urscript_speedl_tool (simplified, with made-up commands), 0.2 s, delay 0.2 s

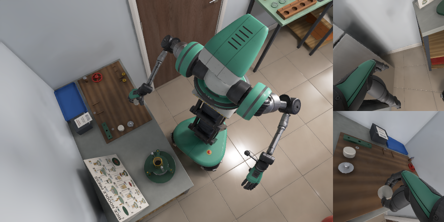R -309 1520 723, 0 100 1, -99 0 13, 35, tips 15 21 124, 24 71 125, 6 71 125, -10 41 59, -21 41 53. L 422 1488 167, 0 100 1, 51 -1 86, 96, tips 15 12 123, 21 -101 126, 4 -106 126, -13 -107 122, -28 -104 102. Base. Camera 1609, -5 92 39, 100 5 0

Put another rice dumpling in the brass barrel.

right: speedl(in_tool([0.186, -0.077, -0.121, 0.04, 0.02, -0.57]), a=5)
right: rq_move(203)
right: set_thumb([0.002, 0.010, -0.001])
right: set_index([0.000, 0.000, 0.000])
right: set_middle([0.000, 0.000, 0.000])
right: set_ring([0.000, 0.000, 0.000])
right: set_little([0.000, 0.000, 0.000])
left: speedl(in_tool([0.000, 0.000, 0.000, 0.00, 0.00, 0.00]), a=5)
left: rq_move(0)
left: set_thumb([0.000, 0.000, 0.000])
left: set_index([0.000, 0.000, 0.000])
left: set_middle([0.000, 0.000, 0.000])
left: set_ring([0.000, 0.000, 0.000])
left: set_little([0.000, 0.000, 0.000])
set_base([0.000, 0.000, 0.00])
